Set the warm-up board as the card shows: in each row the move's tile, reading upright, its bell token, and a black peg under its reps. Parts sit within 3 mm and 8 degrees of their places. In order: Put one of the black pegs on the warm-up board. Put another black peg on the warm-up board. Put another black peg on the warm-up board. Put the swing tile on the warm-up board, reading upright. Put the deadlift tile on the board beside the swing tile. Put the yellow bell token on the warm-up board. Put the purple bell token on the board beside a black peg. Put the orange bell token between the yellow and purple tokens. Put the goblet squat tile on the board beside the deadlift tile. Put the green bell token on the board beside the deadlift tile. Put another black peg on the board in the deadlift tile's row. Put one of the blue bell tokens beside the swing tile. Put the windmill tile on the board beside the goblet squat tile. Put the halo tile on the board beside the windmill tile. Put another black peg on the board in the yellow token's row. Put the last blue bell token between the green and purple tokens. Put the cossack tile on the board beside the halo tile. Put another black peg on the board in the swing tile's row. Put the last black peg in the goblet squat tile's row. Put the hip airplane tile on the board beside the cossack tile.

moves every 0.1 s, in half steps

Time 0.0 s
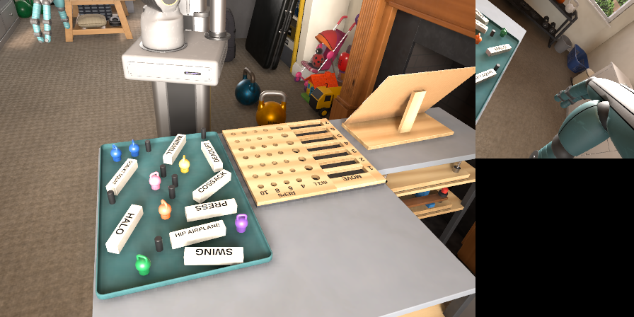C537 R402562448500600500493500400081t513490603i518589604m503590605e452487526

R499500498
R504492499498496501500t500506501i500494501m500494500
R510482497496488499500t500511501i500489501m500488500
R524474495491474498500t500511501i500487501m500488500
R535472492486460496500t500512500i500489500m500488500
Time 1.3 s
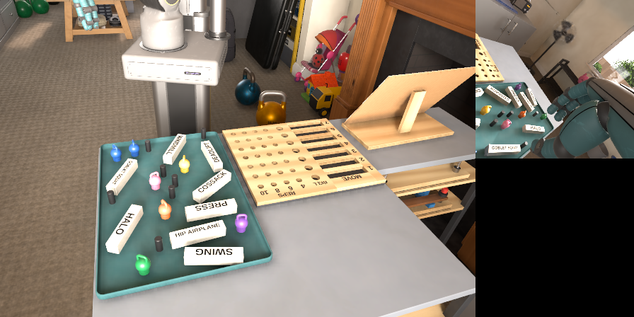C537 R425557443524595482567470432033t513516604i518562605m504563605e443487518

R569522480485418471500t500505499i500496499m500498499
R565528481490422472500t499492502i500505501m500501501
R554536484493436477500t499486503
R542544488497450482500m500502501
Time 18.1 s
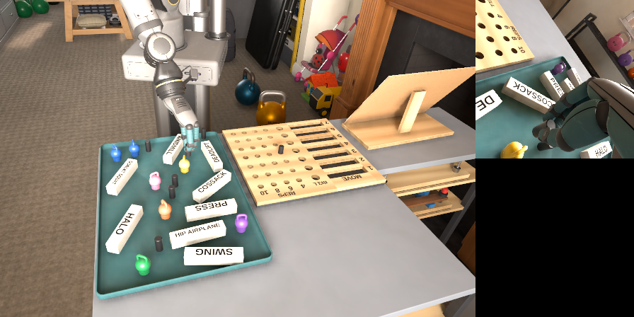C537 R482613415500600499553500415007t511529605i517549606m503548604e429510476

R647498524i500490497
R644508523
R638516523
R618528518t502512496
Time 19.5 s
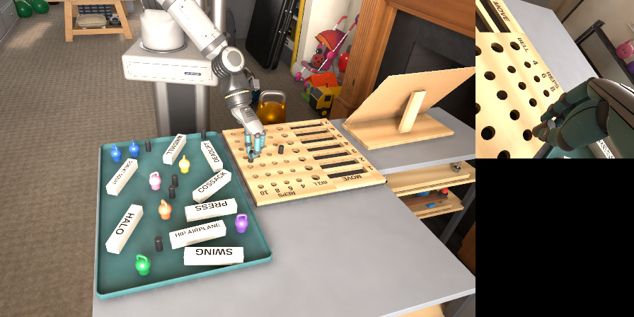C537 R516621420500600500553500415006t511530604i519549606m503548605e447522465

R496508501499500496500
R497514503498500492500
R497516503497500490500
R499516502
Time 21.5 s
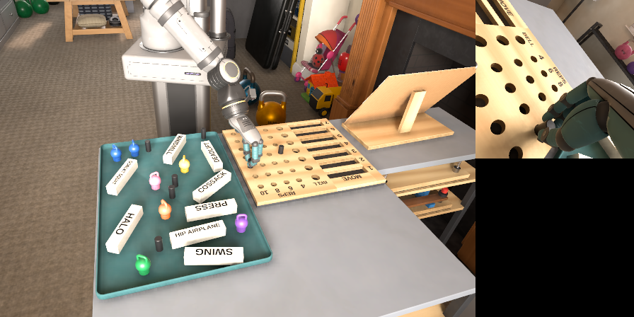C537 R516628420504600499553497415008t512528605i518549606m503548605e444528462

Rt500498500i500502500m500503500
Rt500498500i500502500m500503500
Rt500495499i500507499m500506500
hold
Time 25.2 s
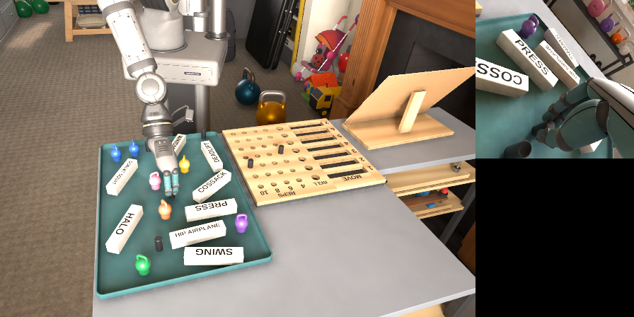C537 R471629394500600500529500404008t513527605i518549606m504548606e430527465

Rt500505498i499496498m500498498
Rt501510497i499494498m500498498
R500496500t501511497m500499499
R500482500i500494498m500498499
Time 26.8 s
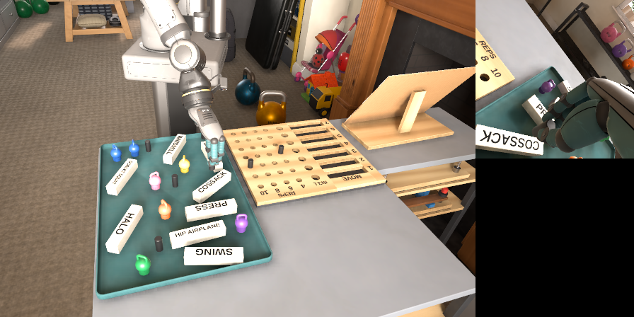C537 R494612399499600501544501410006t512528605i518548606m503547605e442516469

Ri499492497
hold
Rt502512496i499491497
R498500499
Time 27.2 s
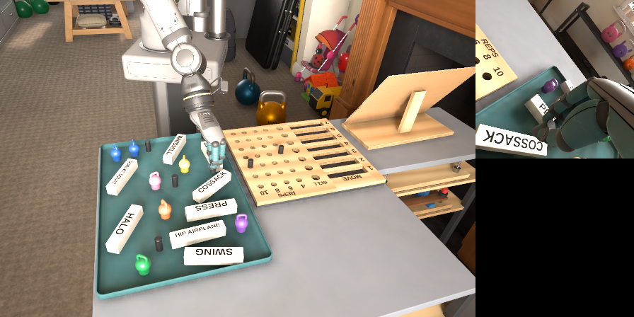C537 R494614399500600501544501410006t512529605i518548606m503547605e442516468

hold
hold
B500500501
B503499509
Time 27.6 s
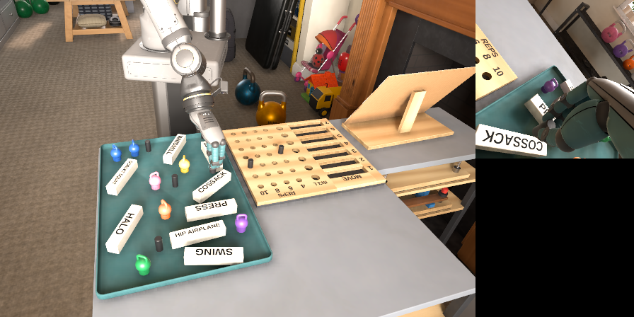C537 R494614399500600501544501410006t513529604i518549606m503547605e442516468

B509498525
B515497543
B520496557
B524495566
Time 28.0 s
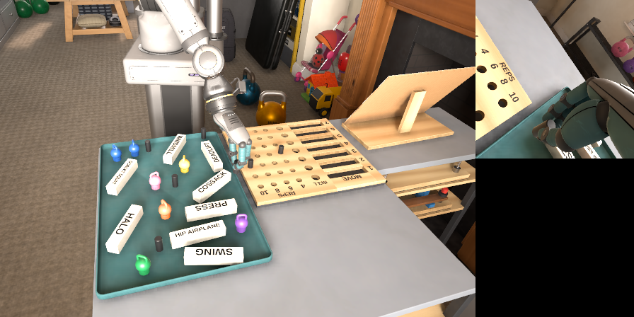C537 R510614400499600500555501417006t513529604i518549606m503547605e448516463

B526495571
B525496570
B522496563
B517496550
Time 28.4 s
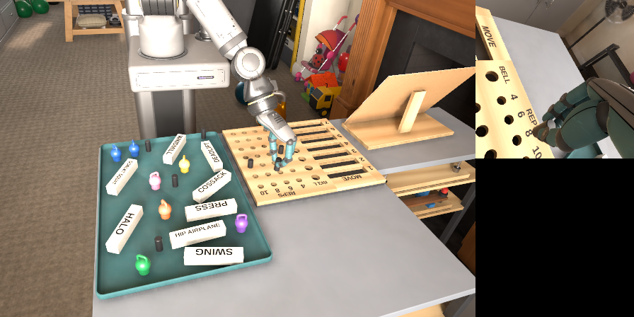C537 R533614404499600500570501428006t513529604i518549606m503547605e461516454

B512497535
B506499517
hold
hold
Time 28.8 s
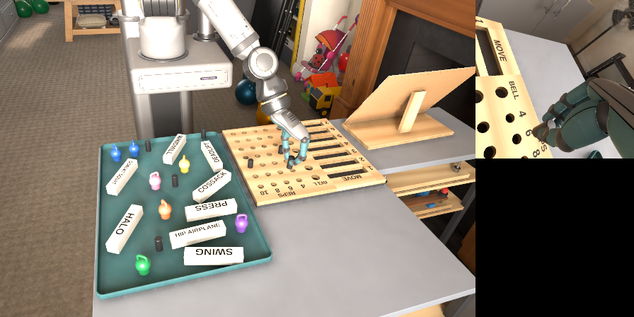C537 R538614406499600500573501432006t513529604i518549606m503547605e465516452

R497516503500500494500 B500500500
R495534504502500491500
R495546506502500491500
R497542505
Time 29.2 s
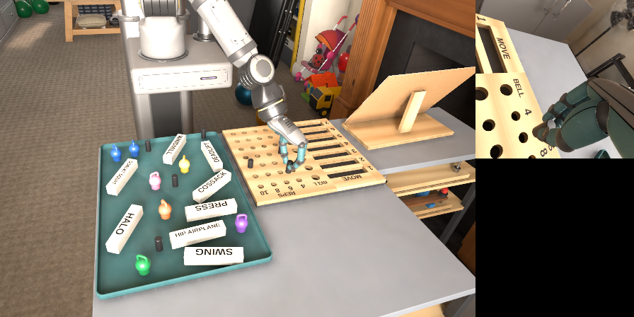C537 R538619407503600501573498432006t513529604i518549606m503547605e466518451

R499530502t501511496
hold
hold
hold
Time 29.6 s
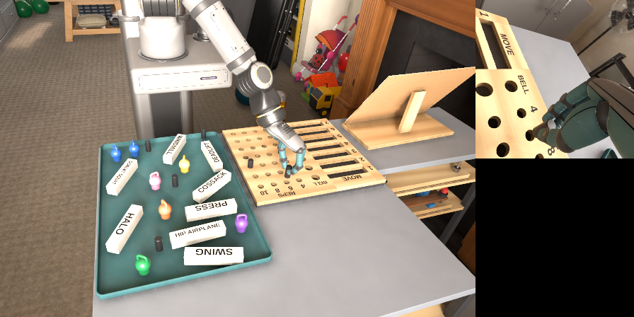C537 R538621407504600501573498432006t512529604i518549606m503547605e465521449

hold
R498506499499500498500
R499512498
R499516498
R500516500
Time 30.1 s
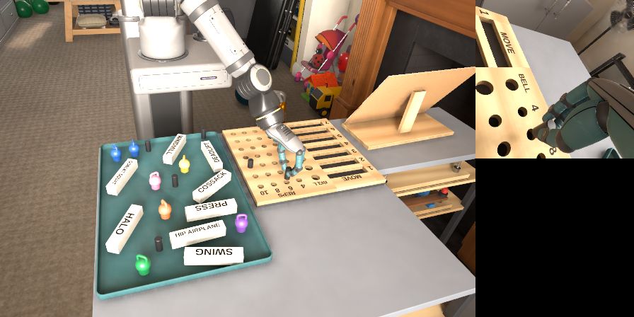C537 R538623407504600501573497432006t512529604i518549606m503547605e464523448

R500514500
R498512501
R500510500
R498510501
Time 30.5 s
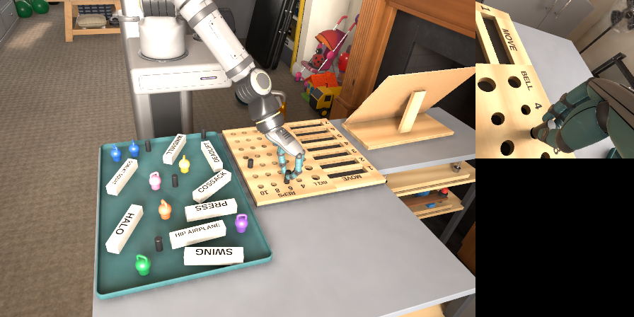C537 R538625407504600501573497432006t512529604i518549606m503547605e463525447

R500508500
R499508498
hold
hold
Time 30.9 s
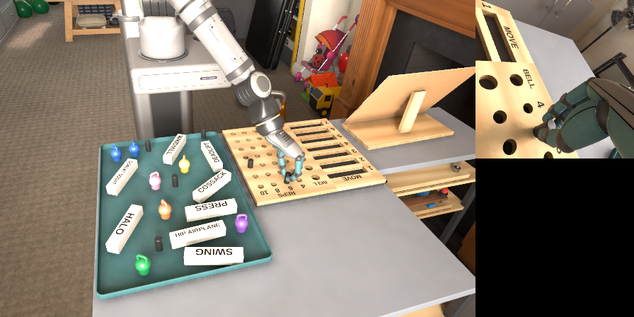C537 R538627407504600501573497432006t512529604i518549606m503547605e463526446

R498500501
hold
Rt501511497i499490496m500498500
hold
hold
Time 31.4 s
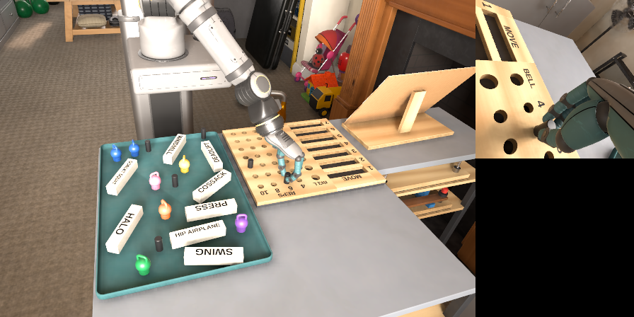C537 R538627407505600501573497432007t512528604i517548606m503547606e463526446

R500502500
R500506500t502509498i500493498
R500508500t501503499i500498499m500499499
Rt500499500i500501500m500501500
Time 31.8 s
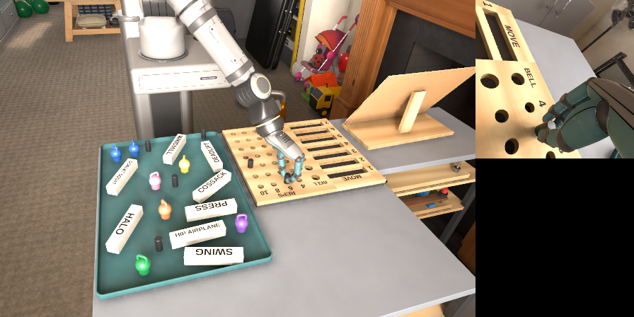C537 R538628407504600501573497432007t512528605i517549606m503547606e463527446

Rt500499500i500501500m500502500
R498500499t500498500i500502500m500502500
Rt500498500i500502500m500503500
Rt500495500i500506500m500507500
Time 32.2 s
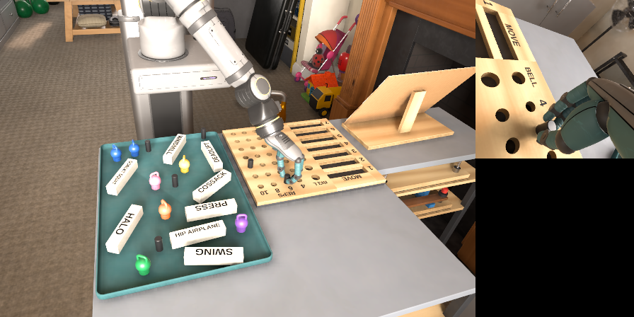C537 R538628407505600501573497432012t512526605i517551606m503550606e463527445

Rm500507500
Rt501498500
hold
R499496498
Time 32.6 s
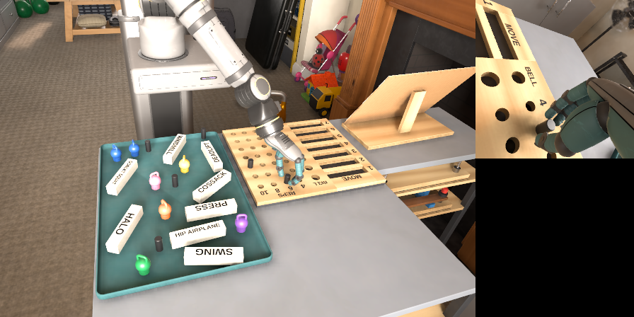C537 R538628407504600501573497432021t512522605i517556606m503556606e463527445

R496484495499502498500
R490468486500506500500t500499500i500501500m501501500
R474454468500514500500t500494500i500506500m501506500
R459446445501522502500
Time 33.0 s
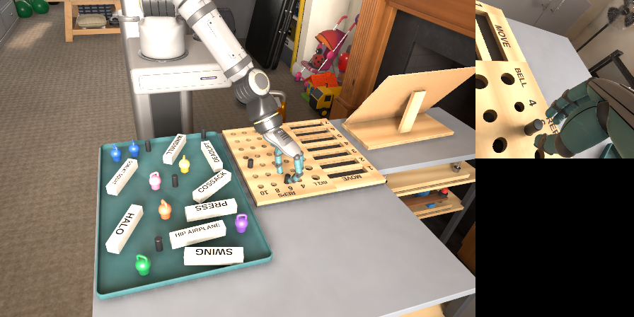C537 R536623404505600500570497429027t512520605i517559606m504560606e463524447

R442446421501532502500e510456528
R430452402501538502500
R420462390501544502500
R416472383501546502500
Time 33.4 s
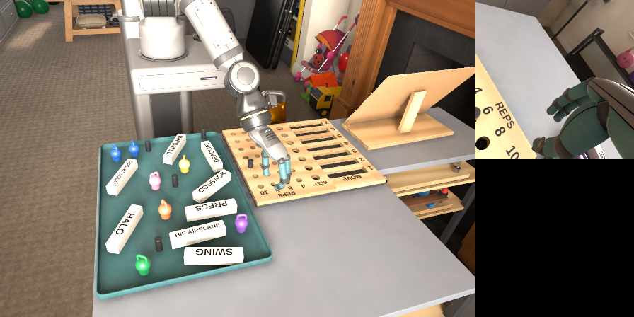C537 R525616389503600500554498416033t512517605i517562606m504562606e464519450

R414482381501548502500
R414488381501548502500
R412496382501548504500
R414502383501548504500
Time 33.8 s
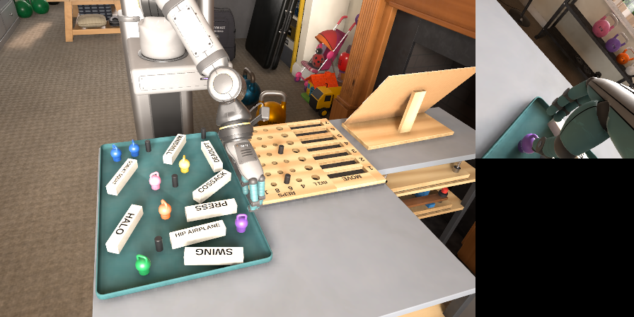C537 R512615371502600500531499405033t512517605i517562606m504562606e459524446

R415510387501546504500
R422518396501542502500
R436526415501534502500
R452530437499526502500
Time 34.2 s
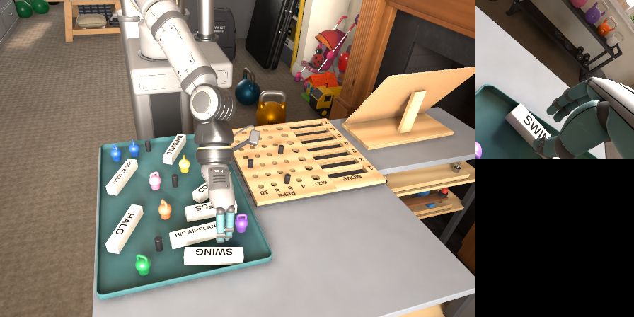C537 R500618355501600501510501400033t512517605i517562606m504562606e458536442

R472526462
hold
hold
R498500499
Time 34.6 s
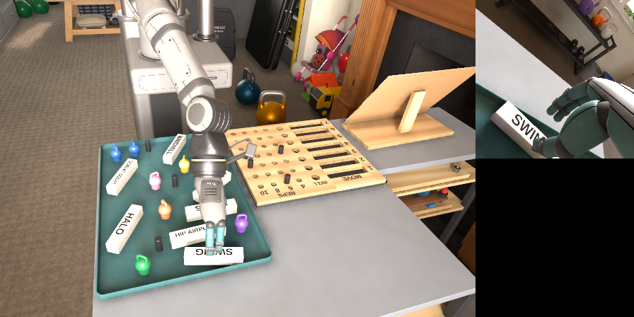C537 R498620351500600500505500400033t512517605i517562606m504562606e459542440

hold
hold
R500510500
R500522500500502500500
R500538500
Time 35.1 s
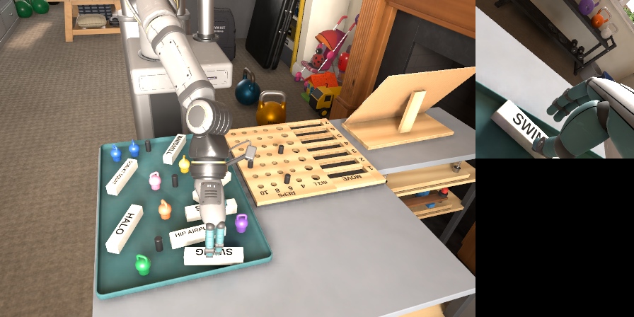C537 R498622351500600500505500400033t512517605i517562606m504562606e459542440

R500544500
R500544500
R500534500t501505500i500494500m500496500
R500524500t501507500i500492500m500494500
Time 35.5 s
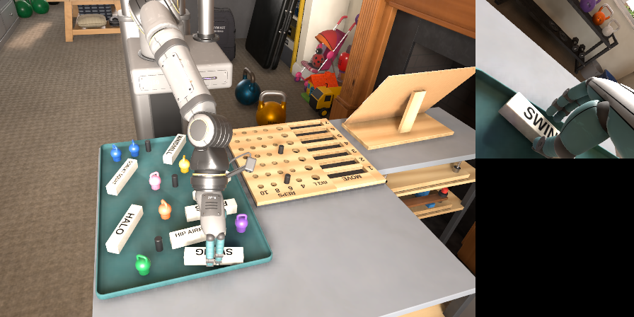C537 R498629351500600500504500400028t512519605i517559606m504560606e461547440

Ri500492499m500494499
R498506501t500506499i500492499m500494499
Rt500500499i500497500m500494500
Rt500501500m500499500
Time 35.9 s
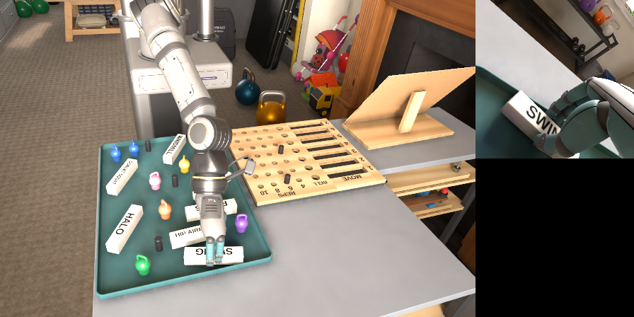C537 R498630351500600500504500400021t513520605i517554606m504554606e461548440

Rt500506498i500496498
Rt501512497i500493497m500499498
R500500500t501515496i500491497m500497498
R500496500t501513497
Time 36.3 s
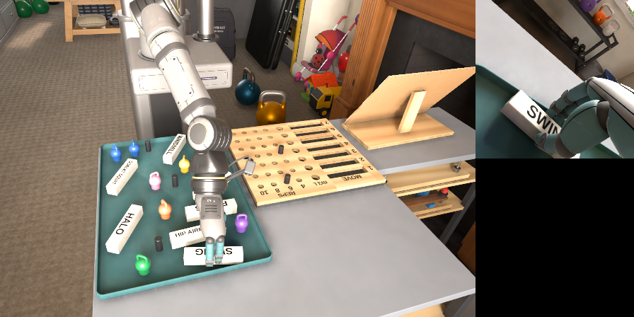C537 R498630351500600500504500400020t513522604i518554605m504555605e461549440

R500482500
R504464505
R513442523500498500500
R525430549
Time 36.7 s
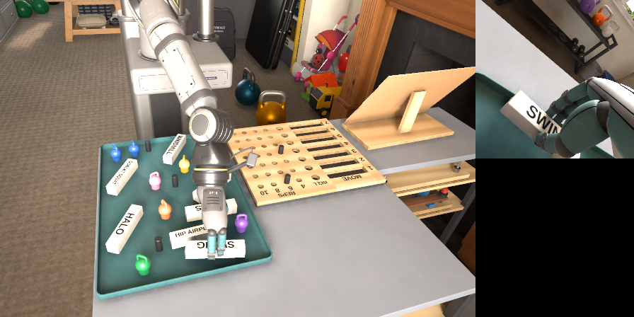C537 R499625353500600500505500400020t513522604i518554606m504555605e460545440

R540430580500494500500e506384529
R552440606502494499500e518380541
R558452623502492499500
R563462630502494499500
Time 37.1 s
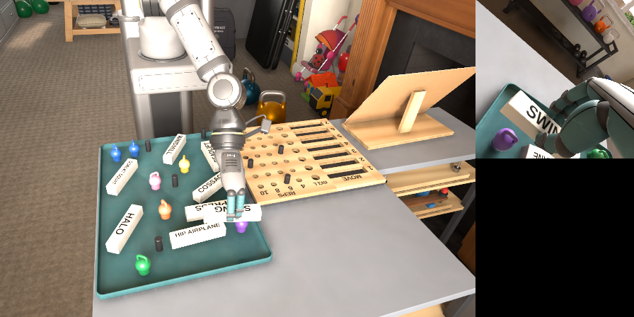C537 R507615368500600500508500400020t513522604i518554606m504555605e462527445

R564470634502492499500
R566474635502492499500
R566480635500492500500
R568484634500492500500
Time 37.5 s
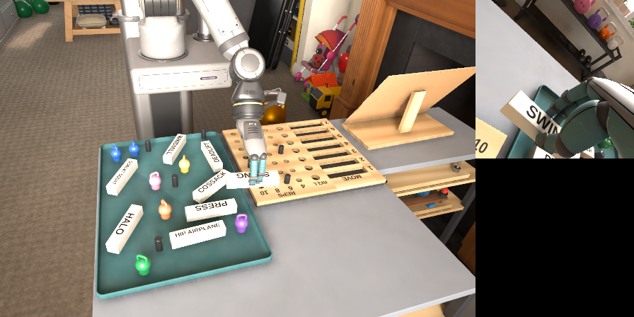C537 R517611389500600500512500401020t512522604i518554606m504555605e467514454

R568488634500492500500
R568490634502492499500
R568492632502492499500
R566494633501492502500
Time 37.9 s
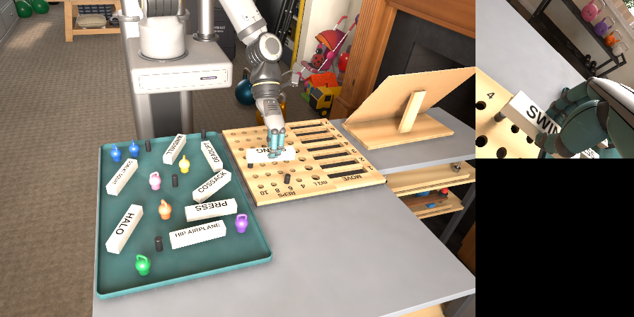C537 R528610410501600500516500401020t512522604i518554606m504555605e472508462

R566496633501492502500t502512497
R566498635500492500500
R568500634502492499500
R568504632502492499500
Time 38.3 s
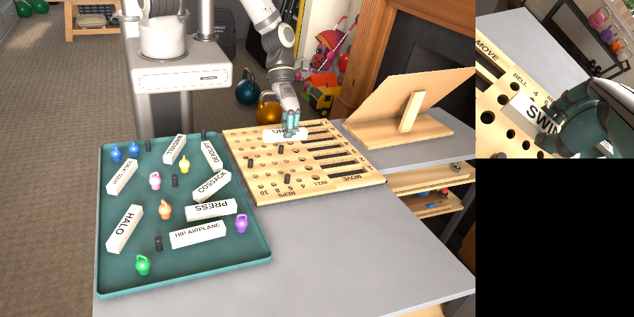C537 R539610431500600500521500402020t513522604i518554606m504555605e478505469

R568506632502492499500
R566510633500492500500
R566512633500492500500
R566516633500492500500
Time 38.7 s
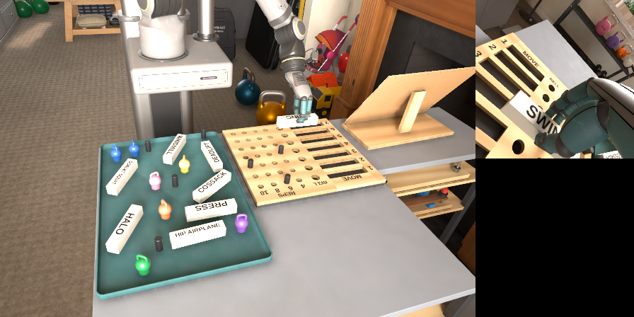C537 R549612452500600500525500403020t513522604i518554606m504555605e485507473

R565524629500492500500
R561530624502492499500
R552540601
R539546578502496499500
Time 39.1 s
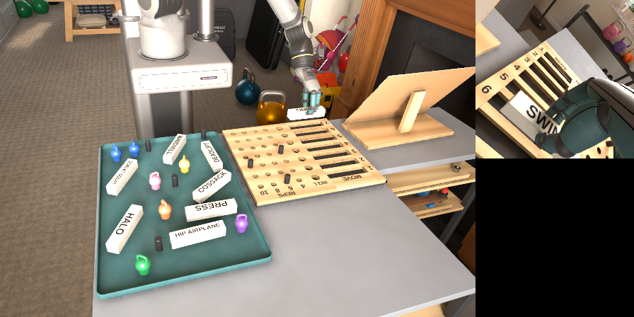C537 R559617470500600500528500404020t513522604i518554606m504555605e495513478

R524544547
R511534524500498500500
R502520508
hold
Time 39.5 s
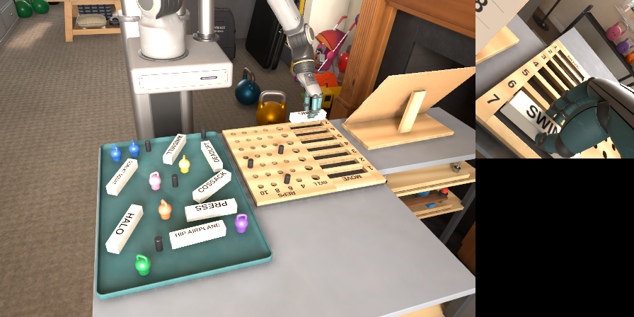C537 R561622475500600500529500404020t513522604i518554606m504555605e500518479

hold
hold
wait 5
R497506497499502498500
R499514496499506498500
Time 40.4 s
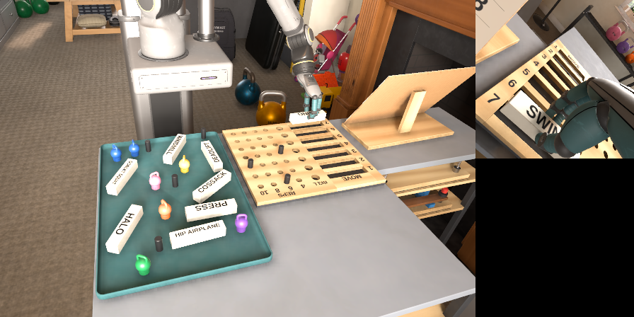C537 R561623474500600500529500404020t513522604i518554606m504555605e500518479

R499518496
R499518498
R498514499
R498512499
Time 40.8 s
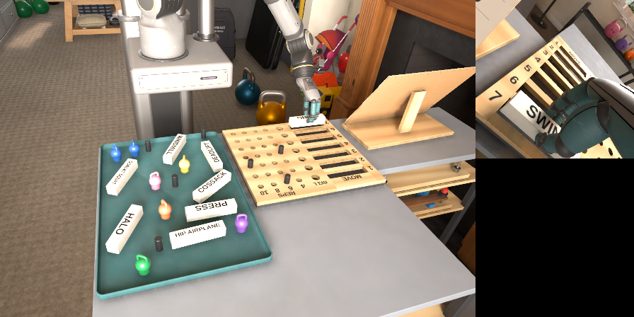C537 R561625474501600500527500404020t513522604i518554606m504555605e501521479

R499510498
R499508498
R499508498
R498508501
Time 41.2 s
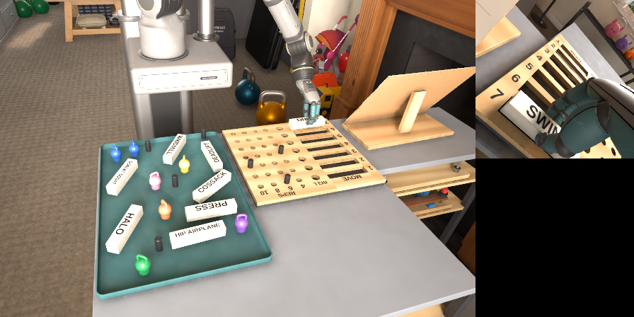C537 R561627474501600500527500404020t513522604i518554606m504555605e502522479

Rt503512497i499490497
hold
hold
hold
R499502498
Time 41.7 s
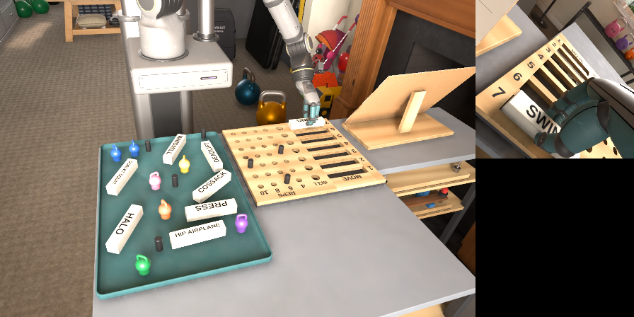C537 R561628474501600500527500404020t514522604i517554605m504555605e502522479

R499506498t501509498i500493498m500498500
Rt500503500i500498500m500499500
R498506499t500499500i500501500m500501500
Rt500499500i500501500m500501500
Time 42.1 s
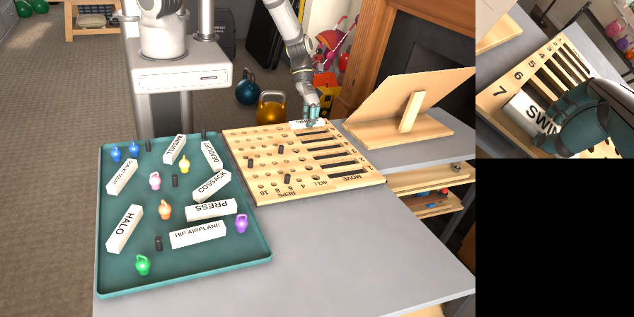C537 R561629474501600500527500404022t513521605i518555606m504556605e503523479

Rt500498500i500502500m500502500
Rt500498500i500502500m500503500
Rt500497500i500503500m500503500
Rt500498500i500505500
Rt500499500i500503500m500502500
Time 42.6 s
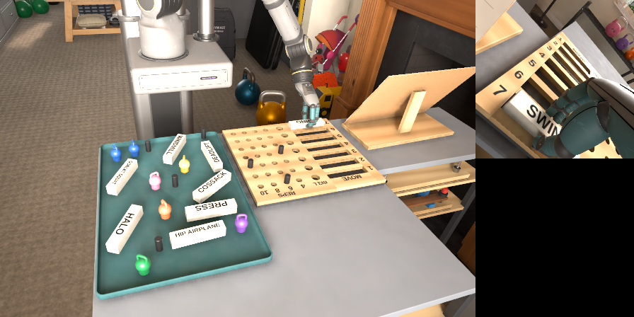C537 R561629474501600500527500404028t513518605i518559606m504559605e503523479

R499496498
R493482496500504500500
R482464489500510500500t500499500i500502500m500502500
R459450474500524500500
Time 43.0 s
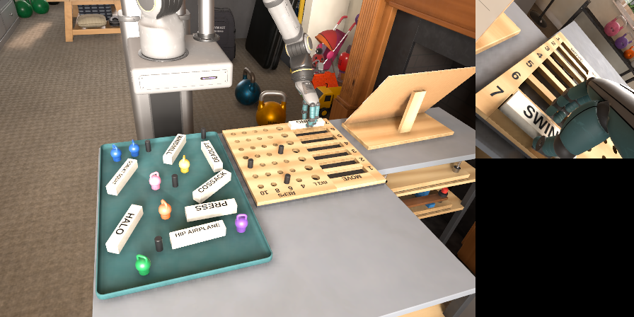C537 R560627474501600500525500403030t513518605i518561606m504561605e502522479

R431442455500540500500
R398444436500560500500
R373450420500574500500
R357462410500584500500
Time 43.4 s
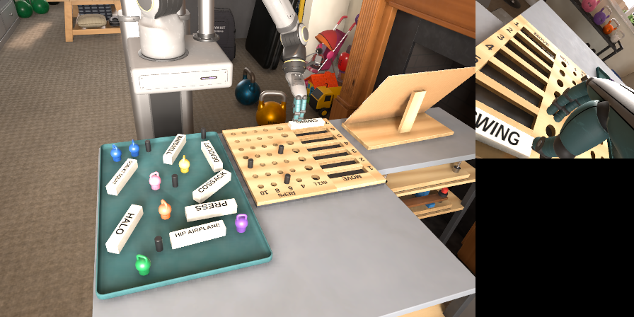C537 R547619466501600500499500400032t513517605i518562606m504562605e494513477

R347470405501590502500
R343480404501592502500
R342488402501594502500
R342496402501594502500
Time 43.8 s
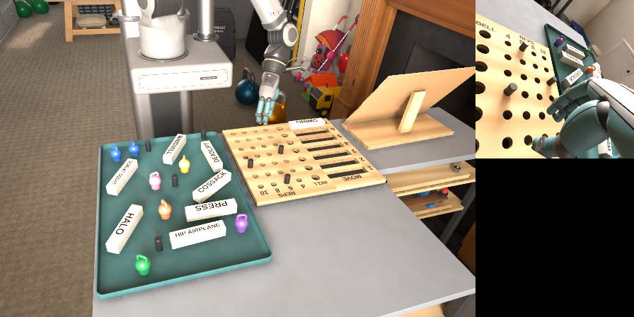C537 R524615451501600500453500412032t513517605i518562606m504562605e485507473

R342502402501594502500
R353510409501586502500
R366516418501578502500
R394526435500562500500
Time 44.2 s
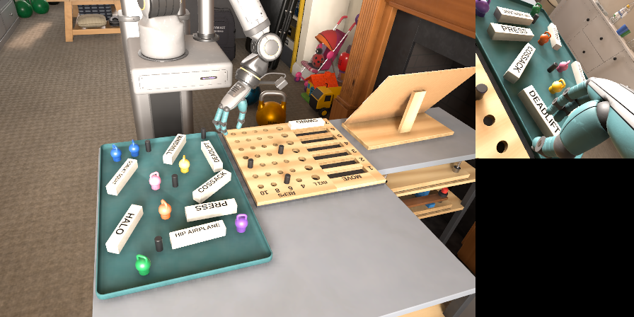C537 R501616437500600500418500443032t513517605i518562606m504562605e477506467

R422530452500546500500
R454524472500528500500
hold
hold
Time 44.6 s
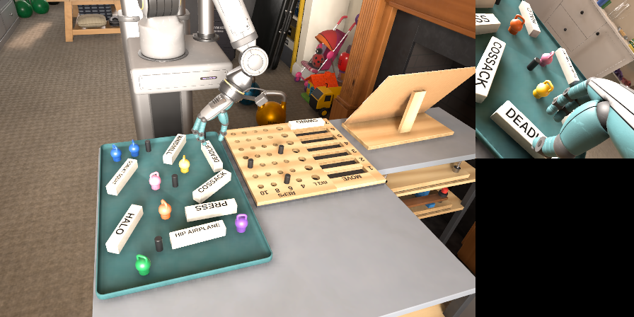C537 R491620431500600500408500461032t513517605i518562606m504562605e474508463

hold
R498500499
hold
R498502499
R500512500
R500524500
